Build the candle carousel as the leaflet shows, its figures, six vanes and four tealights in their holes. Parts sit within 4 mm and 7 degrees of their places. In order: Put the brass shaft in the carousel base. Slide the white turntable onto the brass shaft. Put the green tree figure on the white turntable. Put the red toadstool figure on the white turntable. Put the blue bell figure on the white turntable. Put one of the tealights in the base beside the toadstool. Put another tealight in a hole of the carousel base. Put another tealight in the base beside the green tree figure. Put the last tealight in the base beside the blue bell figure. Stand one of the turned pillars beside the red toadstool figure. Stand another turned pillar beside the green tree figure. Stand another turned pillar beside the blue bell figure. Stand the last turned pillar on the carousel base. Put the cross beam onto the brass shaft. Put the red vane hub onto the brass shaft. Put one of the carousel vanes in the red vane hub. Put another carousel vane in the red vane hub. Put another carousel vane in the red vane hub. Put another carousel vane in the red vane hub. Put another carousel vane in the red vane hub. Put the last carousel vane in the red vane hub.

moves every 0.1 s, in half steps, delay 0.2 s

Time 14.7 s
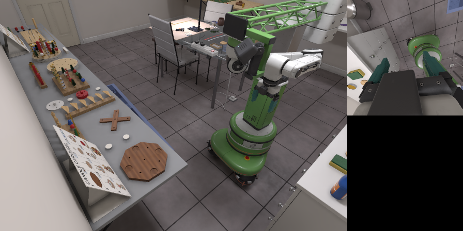C541 R612670455500600500446500584094e679626501

hold
R501500494
R507500483
R510500473
R513500467
R513500467
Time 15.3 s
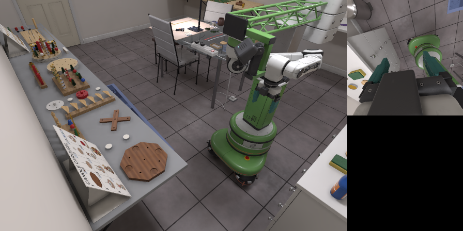C541 R613670452500600500446500584094e679626500

R509498471
R506498481
hold
hold
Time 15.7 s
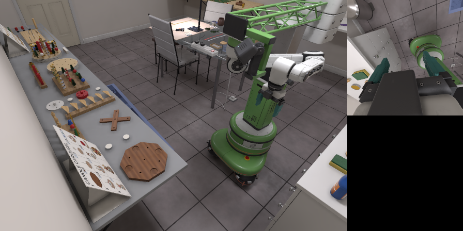C541 R615670446500600500446500584094e679627497

R500500500
R500496500e500492502
R500486500e500480502
R500472500e500468502
R500458500e500460500
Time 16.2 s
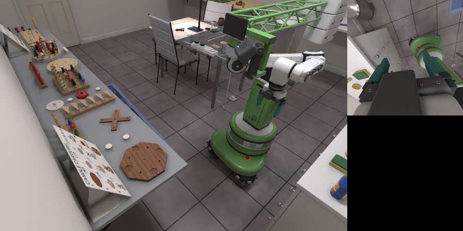C541 R616669445500600500446500584094e679627497

R500448500e500452500
R500442500e498448500
R500456500e500458500
R500460500e500460500
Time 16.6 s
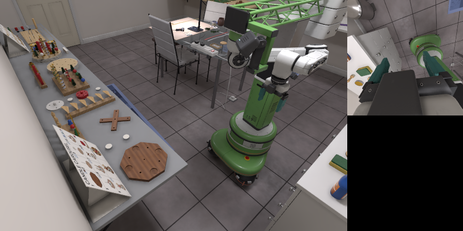C541 R616659445500600500446500584094e678618497

R500458500e500458500
R500460500e500460500
R500462500e500462500
R500462500e500462500
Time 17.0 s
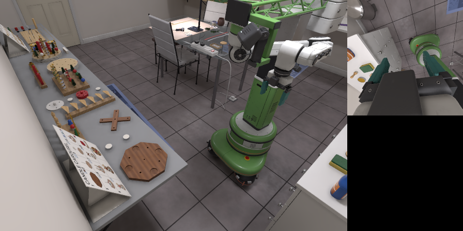C541 R616650445500600500446500584094e678609497

R500462500e500462500
R500462500e500462500
R500464502e500464500
R500464502e500464500
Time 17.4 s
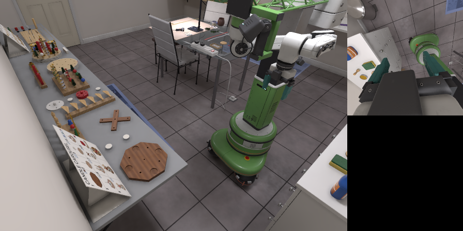C541 R616642445500600500446500584094e678601497

R500468500e500466500
R498480500e502476500
hold
hold
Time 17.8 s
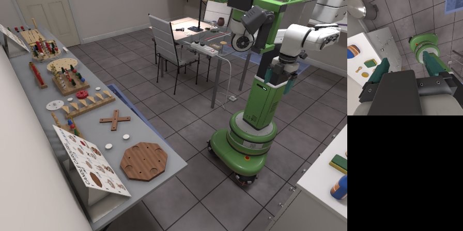C541 R616635445500600500446500584094e678593497

hold
hold
hold
B501499500
B504496501
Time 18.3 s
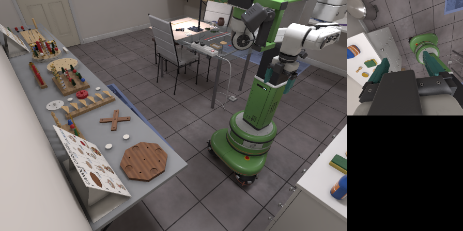C541 R616635445500600500446500584094e679592497

B508491501
B512485502
B516480503
B520476503
